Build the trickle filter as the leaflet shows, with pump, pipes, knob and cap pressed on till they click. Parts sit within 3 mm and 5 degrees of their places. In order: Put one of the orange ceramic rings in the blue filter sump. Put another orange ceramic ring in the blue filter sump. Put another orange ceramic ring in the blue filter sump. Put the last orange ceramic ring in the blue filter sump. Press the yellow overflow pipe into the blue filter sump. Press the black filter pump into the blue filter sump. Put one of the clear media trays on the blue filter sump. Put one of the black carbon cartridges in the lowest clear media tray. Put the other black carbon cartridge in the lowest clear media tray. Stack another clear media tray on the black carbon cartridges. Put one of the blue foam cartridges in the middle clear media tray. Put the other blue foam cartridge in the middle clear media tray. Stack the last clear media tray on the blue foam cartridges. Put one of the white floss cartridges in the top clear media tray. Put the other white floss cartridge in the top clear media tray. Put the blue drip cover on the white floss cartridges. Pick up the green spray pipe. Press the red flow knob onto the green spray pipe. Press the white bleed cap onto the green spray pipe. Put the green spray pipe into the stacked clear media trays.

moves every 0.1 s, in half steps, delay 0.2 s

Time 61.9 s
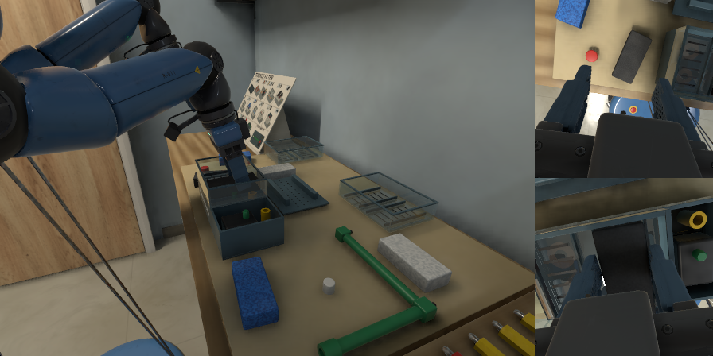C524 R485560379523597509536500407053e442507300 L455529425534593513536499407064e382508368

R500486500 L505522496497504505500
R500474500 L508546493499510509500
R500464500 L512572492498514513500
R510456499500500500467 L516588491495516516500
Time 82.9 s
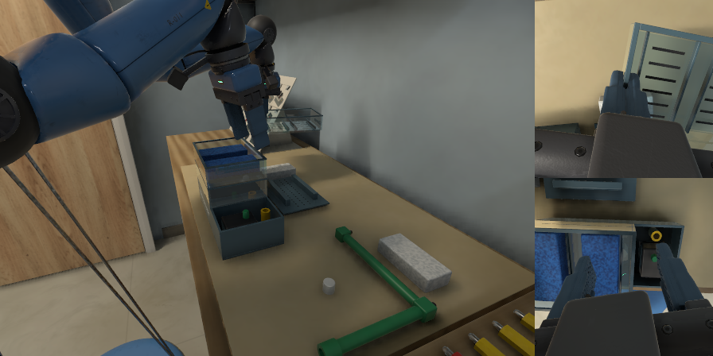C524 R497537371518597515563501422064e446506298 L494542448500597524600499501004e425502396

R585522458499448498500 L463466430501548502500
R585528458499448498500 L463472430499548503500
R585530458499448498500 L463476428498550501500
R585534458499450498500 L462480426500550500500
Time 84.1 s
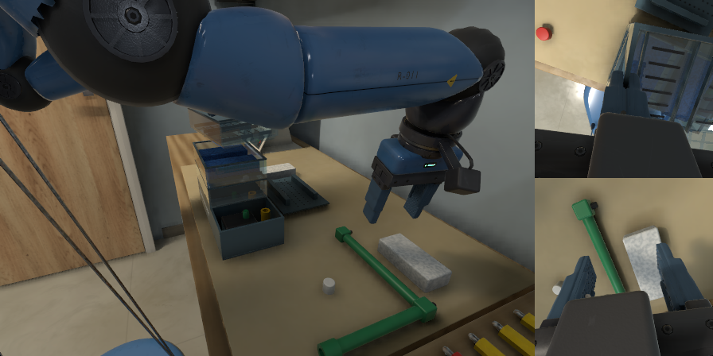C524 R554565342492597524596501528064e484491299 L469531400522597511544501410004e387509378

R513532494 L488520483498514501500
R502512499499498498500 L496510493
hold
hold
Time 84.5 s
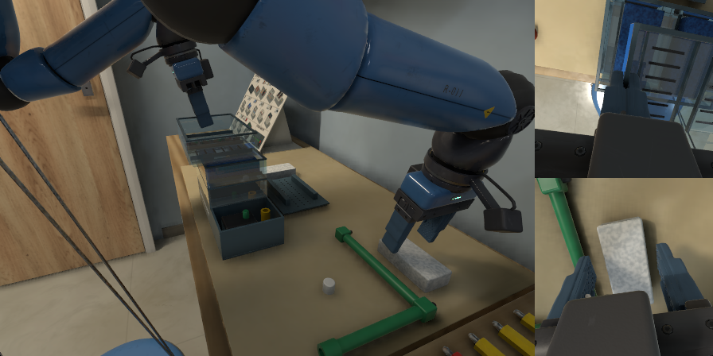C524 R556571341492597523594500534064e491485301 L467535396522597509536500407004e382508377

R501500502 L501498504
R501504502 L509500520499500498500
R501508502 L516502537
R501516502 L518504545497500499500
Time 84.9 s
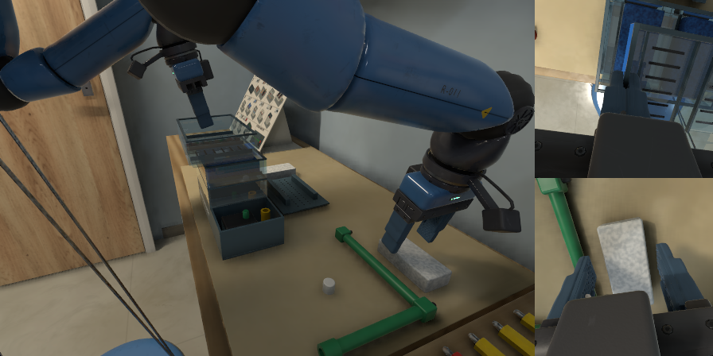C524 R556571341492597523594500533064e492485301 L468535399522597509536500407004e383508377

R499520503 L516504539
R498518501 L509508522499500498500
R499514498 L502512506
L497512499
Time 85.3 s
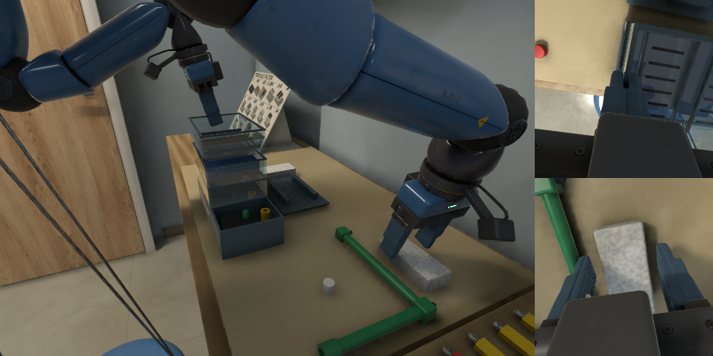C524 R556575341492597523594500533064e494482302 L471536406523597508536499407004e387509377

L497510499
L500508500
L500508500
hold
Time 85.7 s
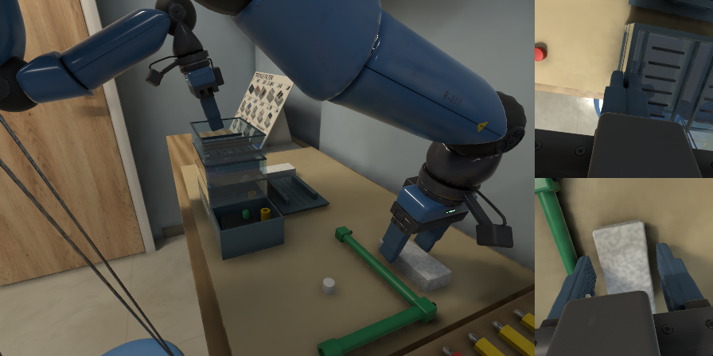C524 R556576341492597523594500533064e495481302 L471539406523597508536499407004e386509377

hold
hold
R500500500500500500460 L500500500500500500514
R500500500500500500460 L500500500500500500509
R500498500500500500460
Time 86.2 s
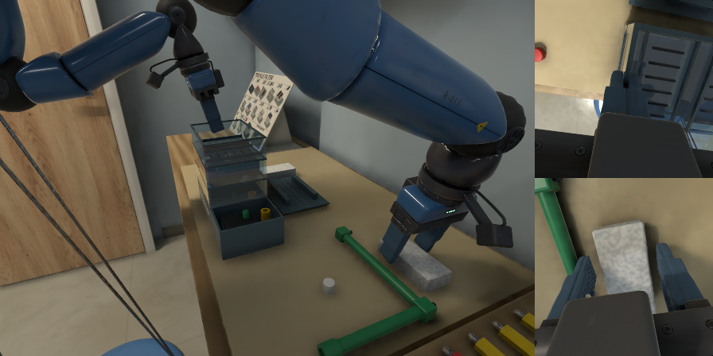C524 R556576341492597523594500533064e496480303 L471540406523597508536499407004e386509377

R498500501
hold
R500498500500500500460
R500498500500500500490
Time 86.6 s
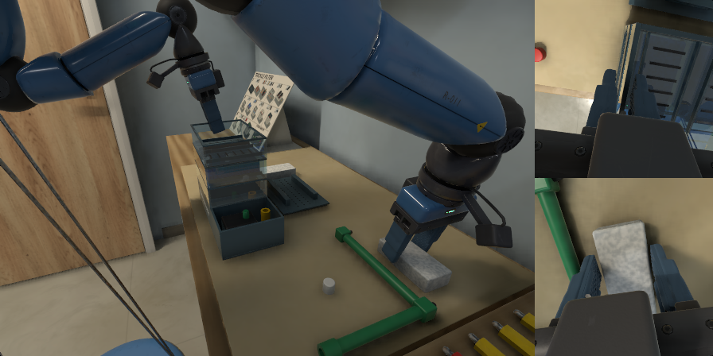C524 R556576341492597523594500533047e495480303 L471540406523597508536499407013e386509377

R500500500499500498490
R500494500499500498490 L500492500
R500484500 L499482498
R497468503 L499474498
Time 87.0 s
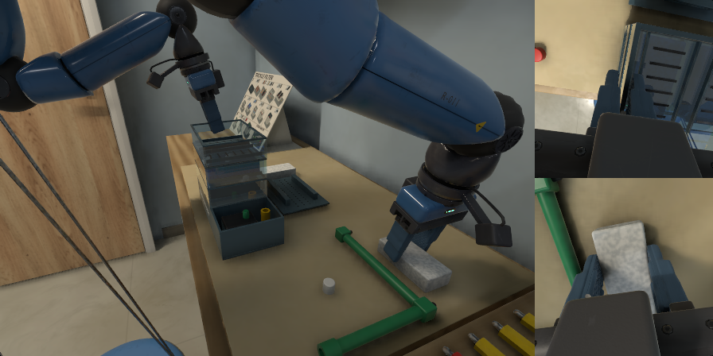C524 R556575341493597523594499533047e494482302 L471538406523597508536499407013e386509377

R491448505501504502500 L500468500
R485434507501510502500 L500466500500500500540
R473426513500516500500 L508464506505500488540
R457418522500526500500 L521464514511500469540
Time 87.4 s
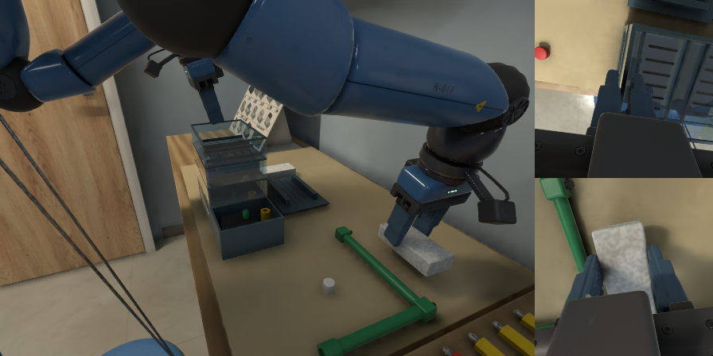C524 R554563342494597523596499528047e486489300 L471531406525597508536499407013e389509378

R443416531501534502500 L544470532512500471540
R432420536501540502500 L569484554507500489535
R427430542501546502500 L576510560498498513500
R426438544501548502500 L567536552488498535500
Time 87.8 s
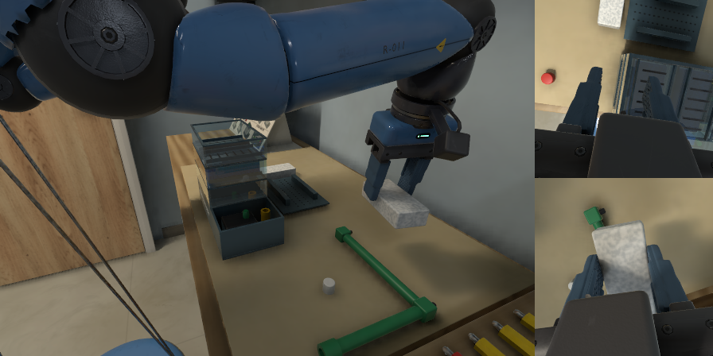C524 R541544349501597524600499501047e472498299 L483527415537592514536500407064e392509379

R423444543501548502500 L551554541483500547500
R421450544501550502500 L532562530482500550500
R419454542501550502500 L516568518482500548500
R418458540501548502500 L508574512482500543500
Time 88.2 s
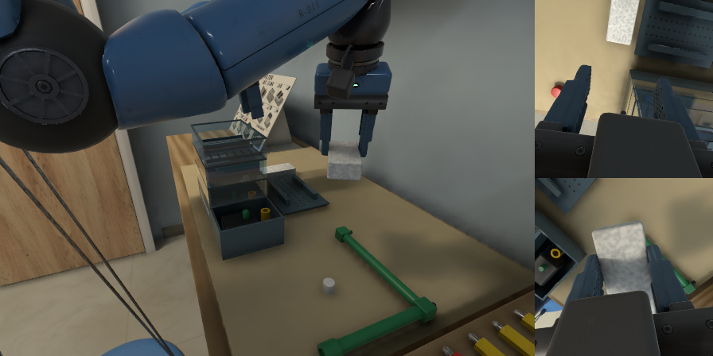C524 R526534358509597523595499468047e460503299 L493538423507600504536501407065e419505390

R418464540501548502500 L502572508484500536500
R421470542500550500500 L499562503488500527500
R421476544500550500500 L497540499493500517500
R419480542501550502500 L497516499
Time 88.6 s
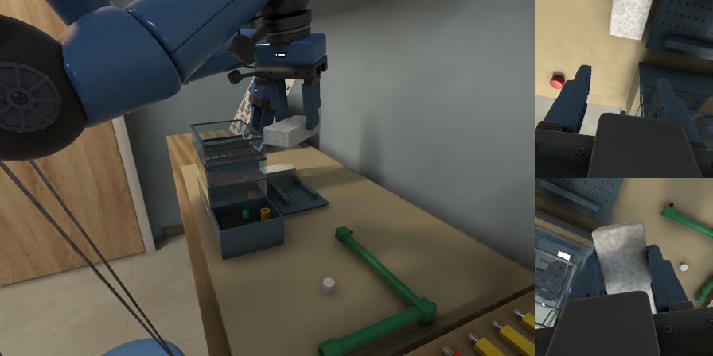C524 R506525368518597517573499431047e452504302 L494554424477597491536500407065e433499397

R420488540501548502500
R422500537500548500500
R436516531500540500500
R462530518501524502500
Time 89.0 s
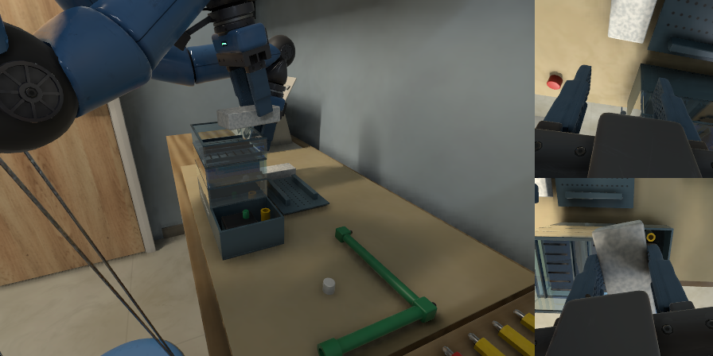C524 R489524377523597510543499410047e447504307 L493555424476597491536500407065e435498397

R482528510501510502500
R494514502
hold
hold
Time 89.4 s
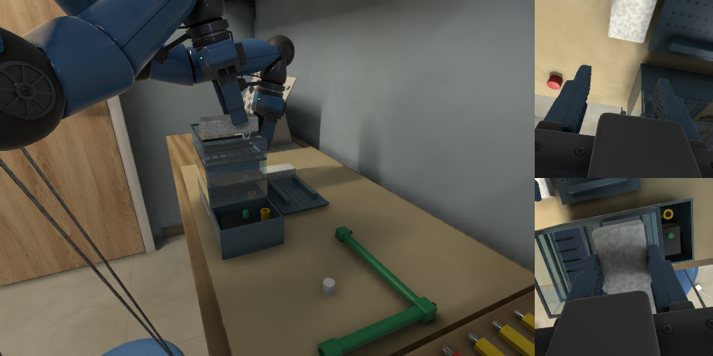C524 R485528379523597508536499407047e444504307 L494555424476597491536500407065e434498397

hold
hold
R501518502502500499500
R501536502
